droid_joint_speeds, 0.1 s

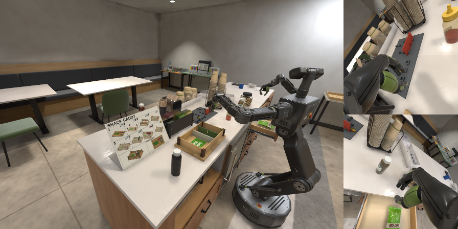R joints 73 66 -36 125 75 -103 48, 415 -289 455, 0 -1 -100, 100 0 0, 21, tips 15 29 124, 24 65 125, 7 65 125, -10 41 66, -21 40 59. L joints 79 77 -71 96 95 -57 -14, 513 391 349, 10 0 -100, -87 49 -9, 21, tips 15 -29 125, 24 -65 126, 6 -65 125, -10 -40 66, -21 -39 59. Torso joints 444. Base. Camera -343 1398 888, 76 -49 -43, -53 -85 4

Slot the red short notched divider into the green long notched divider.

[0.00, 0.00, 0.00, 0.00, 0.00, 0.00, 0.00, 0.78, 0.000, 0.000, 0.000, 0.000, 0.000, 0.000, 0.000, 0.000, 0.000, 0.000, 0.000, 0.000, 0.000, 0.000, 0.000, 0.12, -0.65, -0.08, -0.05, -1.05, -0.11, 1.50, 0.78, 0.000, 0.000, 0.000, 0.000, 0.000, 0.000, 0.000, 0.000, 0.000, 0.000, 0.000, 0.000, 0.000, 0.000, 0.000, -0.001, 0.000, 0.000, 0.00]
